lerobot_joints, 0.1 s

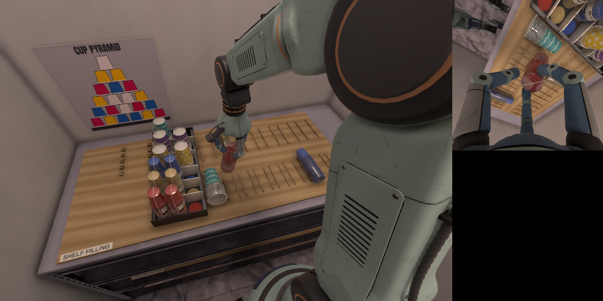R joints 3 8 113 0 55 4, 405 -20 268, -2 0 -100, 99 -11 -2, 39, tips 0 -24 145, 27 12 146, -26 12 146. Torso joints 307. Base. Camera 40 177 737, 60 -28 -75, -43 -90 0
{"j1.pos": 2.7, "j2.pos": 7.9, "j3.pos": 112.6, "j4.pos": 0.0, "j5.pos": 55.4, "j6.pos": 3.7, "grip.pos": 27, "thumb_x.pos": 0.0, "thumb_y.pos": -23.8, "thumb_z.pos": 144.8, "index_x.pos": 26.6, "index_y.pos": 12.2, "index_z.pos": 146.3, "middle_x.pos": -26.2, "middle_y.pos": 12.3, "middle_z.pos": 146.2, "t1.pos": 307.2, "forward.pos": 0.0, "left.pos": 0.0, "turn_left.pos": 0.0}

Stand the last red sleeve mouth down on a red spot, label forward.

{"j1.pos": -3.1, "j2.pos": 11.6, "j3.pos": 106.4, "j4.pos": 4.9, "j5.pos": 64.9, "j6.pos": 29.2, "grip.pos": 17, "thumb_x.pos": 0.0, "thumb_y.pos": -24.6, "thumb_z.pos": 145.4, "index_x.pos": 20.2, "index_y.pos": 11.5, "index_z.pos": 144.7, "middle_x.pos": -20.0, "middle_y.pos": 11.5, "middle_z.pos": 144.6, "t1.pos": 307.2, "forward.pos": 0.0, "left.pos": 0.1, "turn_left.pos": 0.0}
